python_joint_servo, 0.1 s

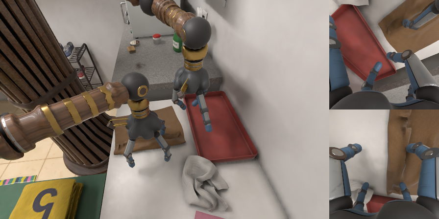R joints 44 64 -104 101 55 -86 -11, 642 -186 867, 6 -12 -99, 29 95 -10, 165, tips 0 -92 179, 92 0 178, 0 92 179, -92 0 179. L joints 16 65 -79 74 62 -93 95, 761 -2 964, 0 0 -100, -76 -64 0, 26, tips 0 23 179, 146 0 158, 0 -23 179, -146 0 158. Torso joints 451. Base. Camera 834 -444 1419, -26 62 -74, 94 33 -5
right.servo_j([0.774, 1.123, -1.820, 1.757, 0.962, -1.508, -0.191])
right.gripper.move(0.165)
right.move_thumb(0.000, -0.092, 0.179)
right.move_index(0.092, 0.000, 0.178)
right.move_middle(0.000, 0.092, 0.179)
right.move_ring(-0.092, 0.000, 0.179)
left.servo_j([0.280, 1.133, -1.370, 1.290, 1.089, -1.622, 1.652])
left.gripper.move(0.026)
left.move_thumb(0.000, 0.023, 0.179)
left.move_index(0.146, 0.000, 0.158)
left.move_middle(0.000, -0.023, 0.179)
left.move_ring(-0.146, 0.000, 0.158)
torso.move(0.451)
base.move(0.000, 0.000, 0.000)

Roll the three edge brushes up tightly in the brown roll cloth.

right.servo_j([0.773, 1.115, -1.827, 1.748, 0.952, -1.500, -0.194])
right.move_thumb(0.000, -0.092, 0.178)
left.move_index(0.147, 0.000, 0.158)
